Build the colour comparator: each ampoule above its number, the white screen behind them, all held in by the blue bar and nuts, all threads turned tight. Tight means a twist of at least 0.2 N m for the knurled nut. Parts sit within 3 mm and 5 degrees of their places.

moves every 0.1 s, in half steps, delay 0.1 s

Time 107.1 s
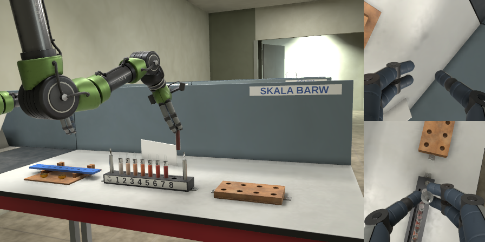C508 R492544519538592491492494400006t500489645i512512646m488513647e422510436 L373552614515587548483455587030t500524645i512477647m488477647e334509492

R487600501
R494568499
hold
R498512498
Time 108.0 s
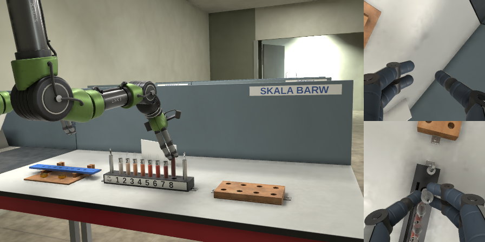C508 R489564520537592491493494400006t500489645i512512646m488513647e420511434 L373552614515587548483455587030t500524645i512477647m488477647e334509492

R498514500
R498520498
R498526498
R500528498
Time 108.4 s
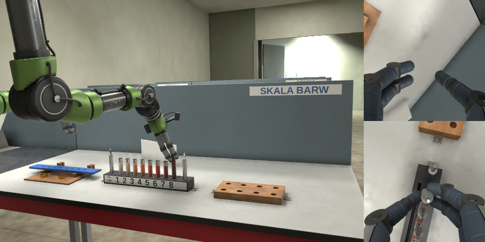C508 R489566520539592493493496400006t500489645i512512646m488513647e419511433 L373552614515587548483455587030t500524645i512477647m488477647e334509492

R500528498
R500524498
R498516498
Rm500489495
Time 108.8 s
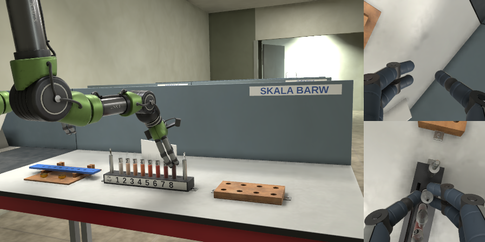C508 R489572520539592493493496400006t500489645i512512646m488513647e420511433 L373552614515587548483455587030t500524645i512477647m488477647e334509492

hold
hold
Rt500507497i500495498m500492497 L517486498498502500500t500496500i500504500m500504500
Rt500502499i500498499m500497499 L541472499496506501500t500496499i500503499m500503499
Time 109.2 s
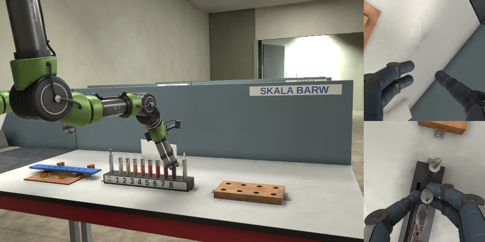C508 R489572520539592493493496400006t500489645i512512646m488512646e420511433 L373552614515587548483455587030t500524645i512477647m488477647e334509492

R500496500t500499500i500501500m500501500 L578470499491514502500t500487496i500510497m500510497
R500490500t500498500i500502500m500502500 L607478499487522505500t500497499i500502499m500502499
R500474500t500497500i500504500m500504500 L628488498484530507500t500491497i500507498m500507498
R503456497t500496500i500504500m500504500 L633492499482536508500t500504503i500498502m500499502
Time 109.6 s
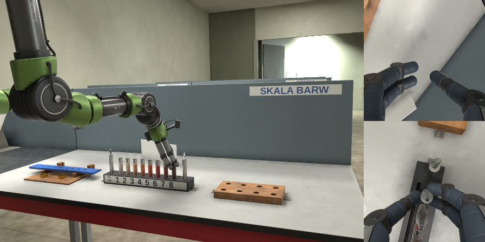C508 R489572520539592493493496400010t500487645i512513646m488514647e420511433 L384549614517589543489458590015t500515643i512484645m488483645e335510498

R515428489502498498500t500494500i500506500m500505500 L631496499479540510500t500498500i500502500m500502500
R532408476504496499500i500503500m500502500 L628496498479540512500t500505503i500497502m500497502
R560412460509490496500m500501500 L624496497479540512500t500503501
R586434444515484495500 L621496499481540512500
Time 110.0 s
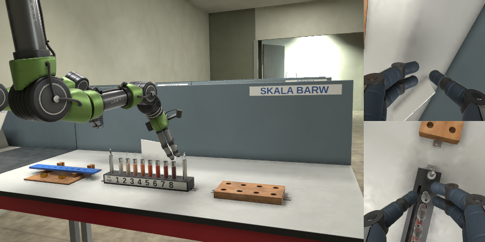C508 R492559518540592496495498400020t500481645i512519646m488519647e419511432 L410548614518595526516471594016t500517645i512483646m488483646e347510516

R605462433522478493500 L619496498482542514500
R614480429526474494500 L619498498484542517500
R614492429526474494500 L621500499486542517500
R607496434524478493500 L626506497486540517500
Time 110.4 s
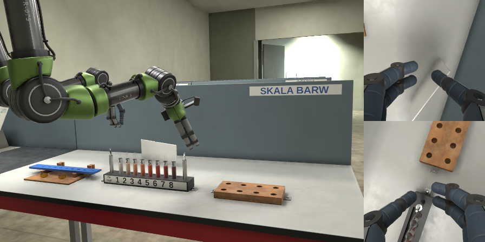C508 R508553509542590510506509401021t500480645i512519646m488519647e419511430 L429548613515598513538482591020t500519646i512482647m488482647e357508526

R588498448518484494500 L631514499488538518500
R564498461511490496500 L632524497490536516500
R538498478506494499500 L622540497493530513500
R515498489 L605558497495524511500
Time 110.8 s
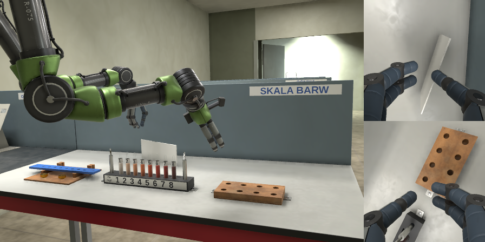C508 R524552499542587526517520404021t500480645i512519646m488519647e425510432 L451551613505600503560495580020t500519646i512482647m488482647e374499539

L568568497497514505500
L533564497500508502500
L507544497
hold
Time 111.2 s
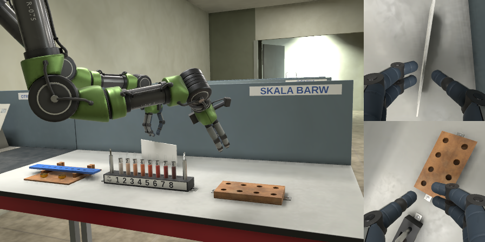C508 R527552498542587527519521404021t500480645i512519646m488519647e427510432 L466562613499600500569501573020t500519646i512482647m488482647e388488546

L496504499
hold
hold
L498514500t500496500i500505500m500505500
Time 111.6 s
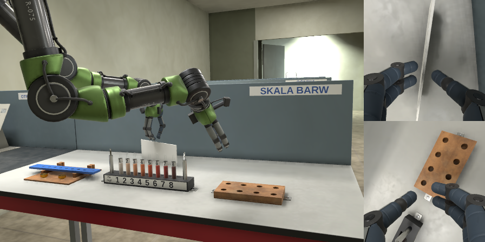C508 R526552498542587527518521404021t500480645i512519646m488519647e427510432 L466564612500600500569500573020t500519646i512482647m488482647e388488547

L498528500t500495500
R498498498 L498532500t500495500i500505500m500505500
L498526500t500495500i500506500m500506500
Lt500495500i500505500m500505500
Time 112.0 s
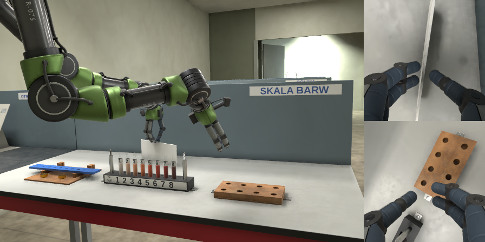C508 R526552498542587527518521404021t500480645i512519646m488519647e427510432 L466568613500600500569500573012t500515646i512486647m488486647e390486548

L497504497t500495500i500506500m500506500
Lt500495500i500506500m500506500
R498498500 Lt500497500i500505500m500506500
Lt500494497i500504498m500505498
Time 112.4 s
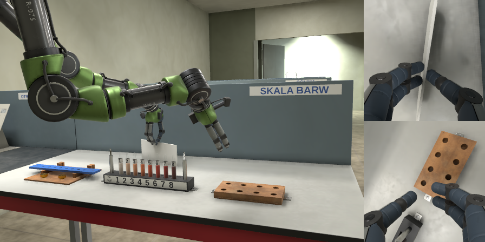C508 R527552498542587527518521404021t500480645i512519646m488519647e427510432 L466570613500600500569500573002t500510646i512492647m488491647e390486548

L498500500t500488493i500508495m500508495
Lt500483491i500511494m500512493
L498498500t500485492i500511494
Lt500485493i500512494
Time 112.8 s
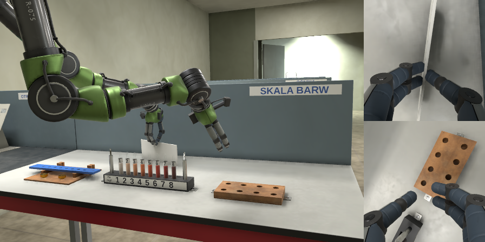C508 R527552498542587527518521404021t500480645i512519646m488519647e427510432 L466571613500600500569500573000t500508645i512493646m488492647e390486548

hold
L496486499
L498468500
L498444491
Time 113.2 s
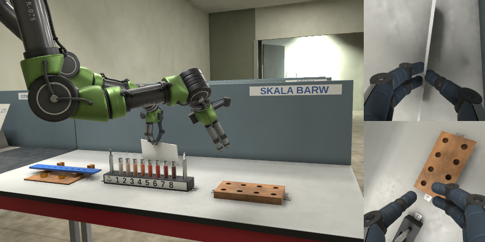C508 R527552498542587527518521404021t500480645i512519646m488519647e427510432 L466570613500600500569500573000t500508645i512493646m488492647e390487548

L498424473498498500500
L494420443498494500500
L493430412498490502500
L492450388496488501500
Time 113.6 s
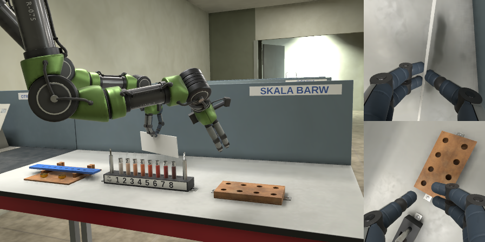C508 R527552498542587527518521404021t500480645i512519646m488519647e427510432 L466559609500600500568500573000t500508645i512493646m488492647e386491543

L495466376495484503500
L494480372495482503500
L494488372493478503500
L494494372494478501500
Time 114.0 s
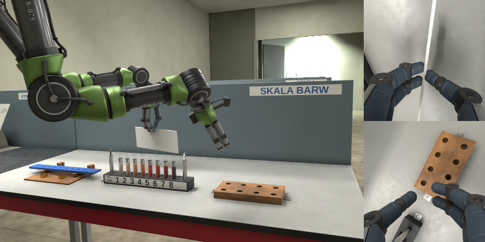C508 R527552498542587527518521404021t500480645i512519646m488519647e427510432 L465552588499600498561502579000t500508645i512493646m488492647e380499531

L494496372494478501500
L492498369494478501500
L492498369494478501500
L492500369494480501500
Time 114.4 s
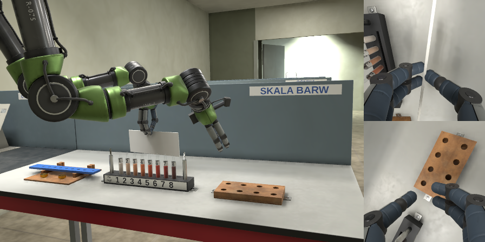C508 R527552498542587527518521404021t500480645i512519646m488519647e427510432 L464552566500600495550505587000t500508645i512493646m488492647e375503522

L494502372496482501500
L493510384496486501500
L493520402496490501500
L495532433496494501500
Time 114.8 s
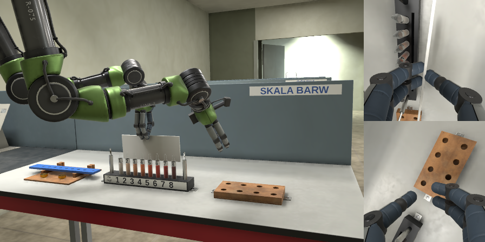C508 R527552498542587527518521404021t500480645i512519646m488519647e427510432 L464552543500600492540507592000t500508645i512493646m488492647e372505514

L496540464
L497538487
Lt500486494i500512495m500513494
hold
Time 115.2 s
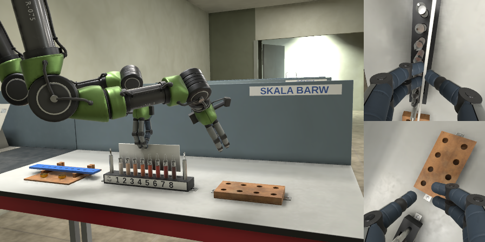C508 R527552498542587527518521404021t500480645i512519646m488519647e427510432 L463559534500600490537509592000t500508645i512493646m488492647e371506512

hold
hold
L496502499502498498500
L496508499504498499500
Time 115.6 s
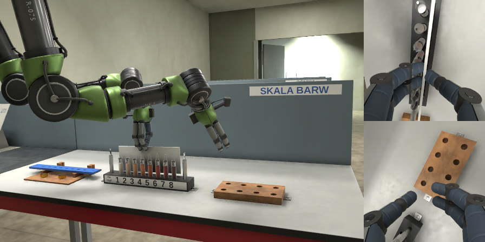C508 R527552498542587527518521404021t500480645i512519646m488519647e427510432 L463560534500600490537509592000t500508645i512493646m488492647e371506512

L496510499
L496510501
hold
L493504503
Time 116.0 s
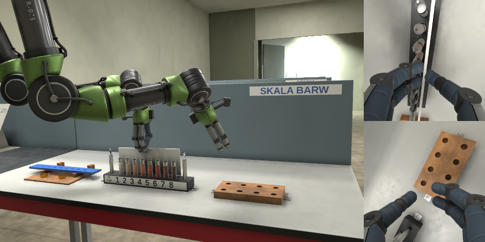C508 R527552498542587527518521404021t500480645i512519646m488519647e427510432 L463562534500600492536507593000t500508645i512493646m488492647e370506512

L496504501
L498508500502498502500
L500514498
L500518498502500502500
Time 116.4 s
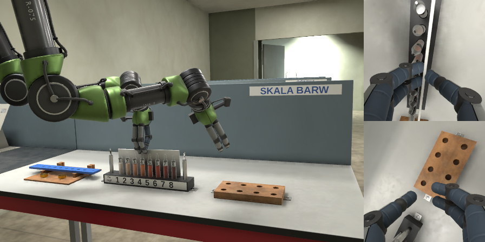C508 R527552498542587527518521404021t500480645i512519646m488519647e427510432 L462563535500600492536507593000t500508645i512493646m488492647e370506512

L500522498
L500522500
L498518500
L498514500
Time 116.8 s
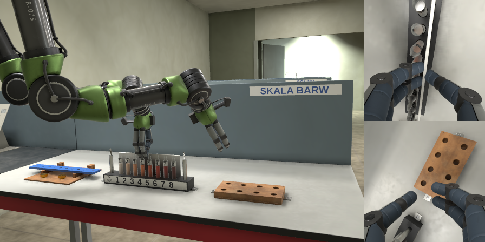C508 R527552498542587527518521404021t500480645i512519646m488519647e427510432 L463567534498600493536507593000t500508645i512493646m488492647e372506512

L498508500
hold
hold
hold
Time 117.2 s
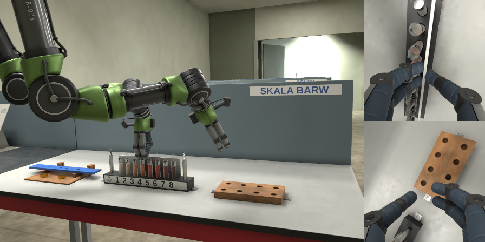C508 R527552498542587527518521404021t500480645i512519646m488519647e427510432 L463569534499600493536507593000t500508645i512493646m488492647e372505512

Lt500490495i500509496m500510495
Lt500496499i500503499m500504499
Lt500501500i500499500m500499500
Lt500502500i500498500m500498500
Lt500503500i500496500m500496500
Lt500504500i500495500m500495500
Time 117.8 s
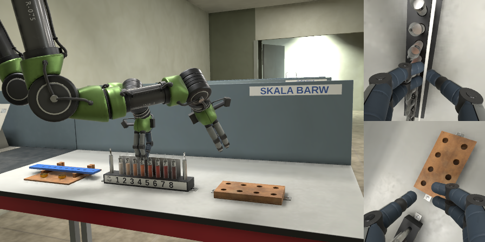C508 R527552498542587527518521404021t500480645i512519646m488519647e427510432 L463569534499600493536507593003t500511645i512491646m488491647e372505512

Lt500512500i500486500m500486500
Lt500519500i500477500m500478500
Lt500524500i500465499m500466499
Li500464500m500465499
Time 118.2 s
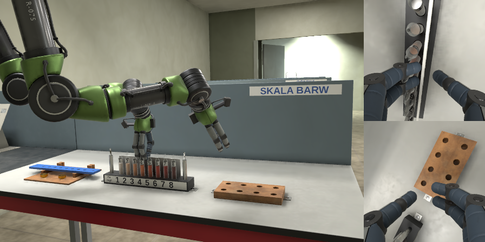C508 R527552498542587527518521404021t500480645i512519646m488519647e427510432 L463569535499600493536507593023t500525646i512485644m488484644e372505512

L494496490i500461499m500462499
Li500461499m500463499
R495494493500500498500 Li500460499m500463499
R495494493 Li500458499m500462499
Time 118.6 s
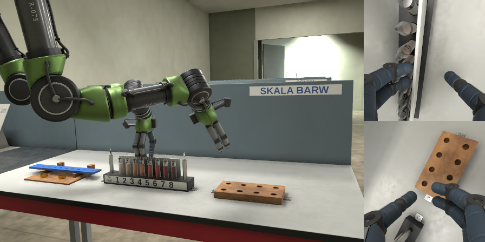C508 R527553499542587527519521404021t500480645i512519646m488519647e427510432 L464570538499600494535506593047t500538645i512475642m488473642e372505512

Li500457499m500460499
Li500455499m500459499
Li500452498m500457499
Li500450497m500455498
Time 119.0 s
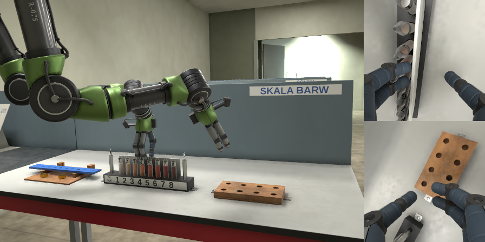C508 R527553499542587527519521404021t500480645i512519646m488519647e426510432 L464569538500600495535504594049t500538645i512473643m488471643e372506512

Li500449496m500454497
R495496493 Li500447495m500453497
Lm500452496
hold
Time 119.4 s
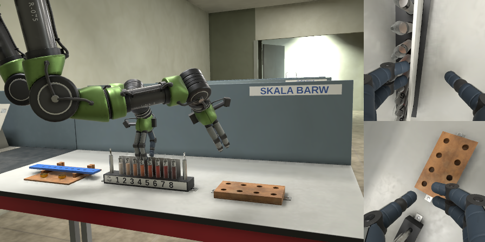C508 R527553499542587527519521404021t500480645i512519646m488519647e426510432 L465569539500600496535504594052t500538645i512471645m488468645e372506512

Lm500453494
Lm500453494
Lm500452493
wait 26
L484496464
L484494464
L484492462
L483490459m500451493
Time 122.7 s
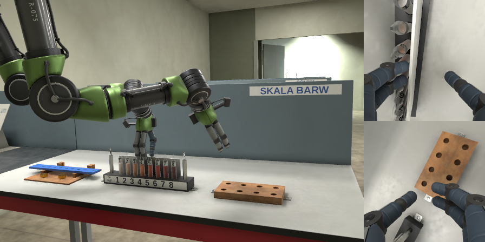C508 R527553499542587527519521404021t500480645i512519646m488519647e426510431 L465569539501600496535503594052t500538645i512470645m488468646e371506512

L481490457
L481490455m500451493
L484492464i500467496m500482497
L496484489i500521503m500526504
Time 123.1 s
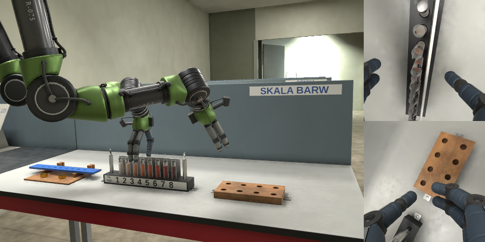C508 R526552497542586527518521404021t500480645i512519646m488519647e426510431 L462567532499600494536506593096t500539645i512426642m488425641e370506511

L502472502i500535506m500536506
L498460510i500532504m500530503
L469456518m500516501
L437460525i500508500
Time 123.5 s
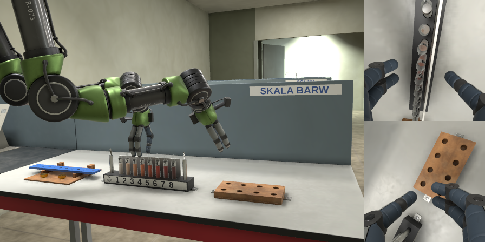C508 R527553498542587527519521404021t500480645i512519646m488519647e427510432 L461561533499600493536507593062t500539645i512459647m488459647e369506511

L406472534m500503500
L390482543502500500500
L380492549
L379498553502500500500
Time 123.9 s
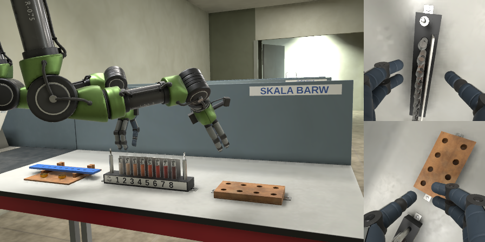C508 R526552498542586527519521404021t500480645i512519646m488519647e426510432 L446558539499600493536507593060t500539645i512462647m488462647e358509511

L379500553
L380500551504502501500
L378500549
L378500550
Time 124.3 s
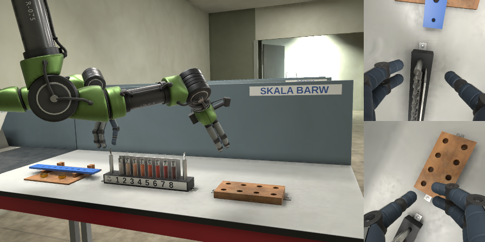C508 R527552498542587527519521404021t500480645i512519646m488519647e427510432 L425558549499600494536506593060t500539645i512462647m488462647e340511508

L378504550504500499500
L378508550
L380514549
L382520549502502500500
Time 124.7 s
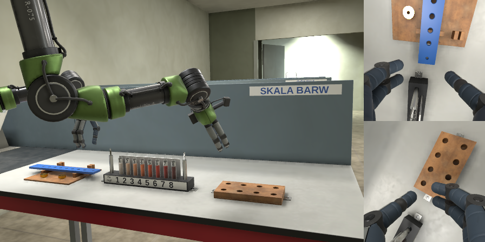C508 R526552498542586527519521404021t500480645i512519646m488519647e427510432 L402559559499600496537504593060t500539645i512462647m488462647e324509497

L385532548
L389544545504500501500
L403564540504500501500
L423580532
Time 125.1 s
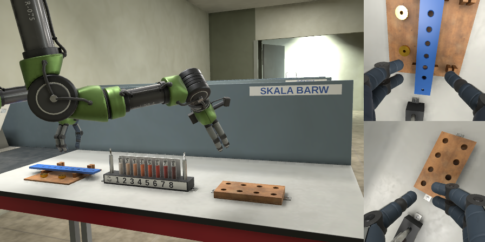C508 R526552498542586527519521404021t500480645i512519646m488519647e427510432 L385565566499600497537503593060t500539645i512462647m488462647e322507488

L450584520
L473570510
L489544502
L496520499
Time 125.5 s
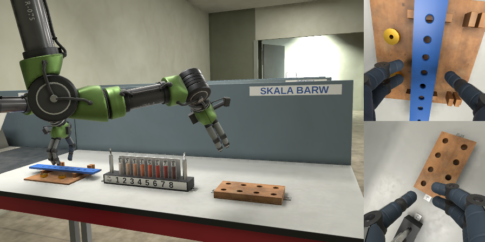C508 R527552498542587527519521404021t500480645i512519646m488519647e427510432 L376579570499600497538503593060t500539645i512462647m488462647e325506483

hold
hold
hold
hold
hold
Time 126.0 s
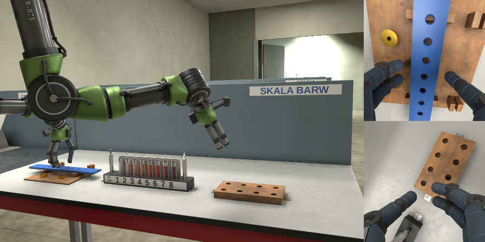C508 R527552498542587527519521404021t500480645i512519646m488519647e427510432 L376580570499600497538503593060t500539645i512462647m488462647e325506483

L500498500
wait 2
L500514500t500495500i500505500m500505500
L500530498
L498534498t500495500i500505500m500505500
L498528498t500495500i500505500m500505500
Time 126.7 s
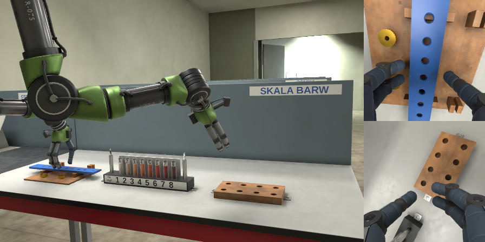C508 R526552498542586527519521404021t500480645i512519646m488519647e427510432 L377582570499600498538503593054t500536646i512465647m488465647e325507484

L498516500t500495500i500505500m500505500
Lt500495500i500505500m500505500
Lt500495500i500506500m500505500
Lt500496499i500503499m500503499
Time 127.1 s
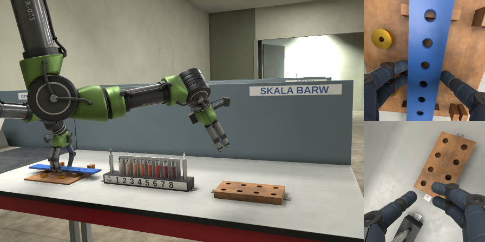C508 R527552498542587527519521404021t500480645i512519646m488519647e427510432 L376586570499600497537503593044t500531646i512470647m488470647e326507485

Lt500488497i500509498m500509498
Lt500480493i500515496m500515496
Lt500478492i500517495m500517495
L498496500i500518495m500518495
L498478498
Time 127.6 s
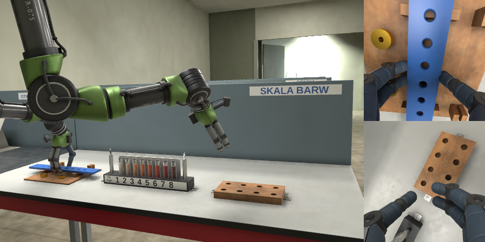C508 R527552498542587527519521404021t500480645i512519646m488519647e427510432 L376586570499600497538503593040t500528645i512471647m488471646e326507485

L500454498
L505420495
L514396491
L533382483
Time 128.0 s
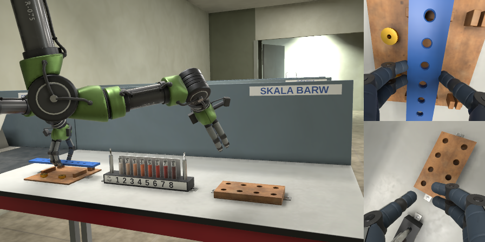C508 R527552498542587527519521404021t500480645i512519646m488519647e427510432 L377577570499600498538503593040t500528644i512471647m488471646e325506484

L550384476
L571398467
L587414458
L603432451
